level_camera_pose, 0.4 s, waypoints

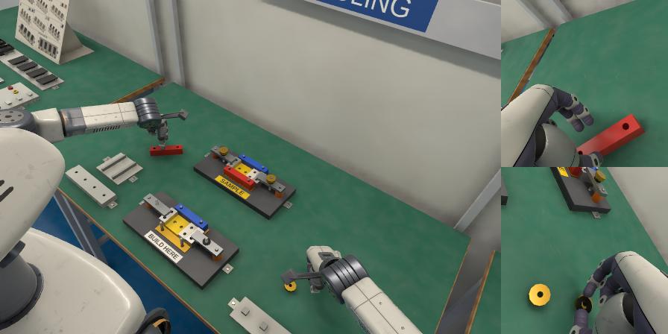R 184 781 407, 0 100 -1, -3 1 100, 8, tips 18 30 107, 18 62 108, 6 45 64, -10 42 58, -22 41 52. L -269 776 899, 0 100 0, 14 0 -99, 33, tips 15 -23 125, 24 -71 125, 6 -71 125, -10 -40 66, -21 -39 59. Base. Camera 832, 3 70 71, 100 -4 0
R546695352500600499497501600008t500500500i500500500m500500500r500500500l500500500 L433694475500600500514500401033t500500500i500500500m500500500r500500500l500500500 B500500500

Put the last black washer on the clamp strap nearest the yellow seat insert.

R512692369500600499498501600000t500502498i501496498
